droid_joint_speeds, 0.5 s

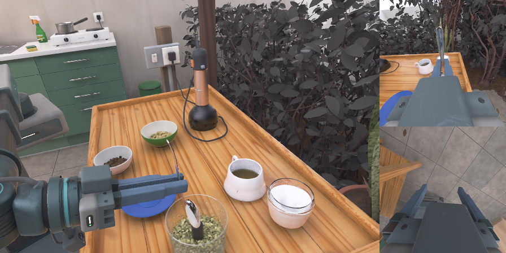R joints 0 148 194 0 -90 0, 793 -170 24, 0 0 -100, 0 -100 0, 80. L joints -8 123 120 -78 -78 88, 769 296 215, 34 92 -20, 94 -35 0, 7. Torso joints 534. Camera 1007 131 475, -67 56 -49, 67 73 -8

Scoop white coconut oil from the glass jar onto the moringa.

[0.00, 0.000, 0.000, 0.00, 0.00, 0.00, 0.00, 0.00, 0.000, 0.000, 0.00, 0.00, 0.00, 1.00, 0.000]
